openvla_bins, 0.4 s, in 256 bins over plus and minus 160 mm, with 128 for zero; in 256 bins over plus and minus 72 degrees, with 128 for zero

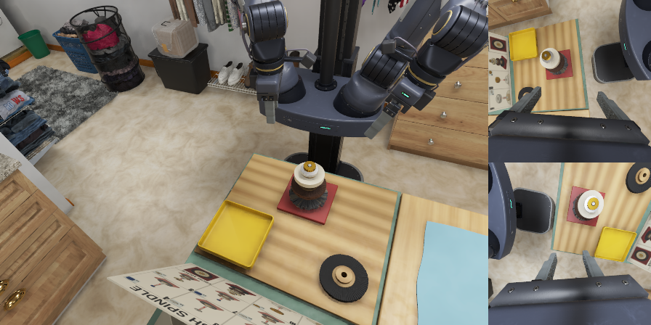R 71 -130 751, 12 66 74, -18 75 -64, 50. L 314 -95 685, -28 59 76, 62 -49 61, 110. Base. Camera 752, -12 -67 -74

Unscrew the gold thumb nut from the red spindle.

178 181 114 133 158 161 116 155 141 177 136 72 88 255 128 128 128
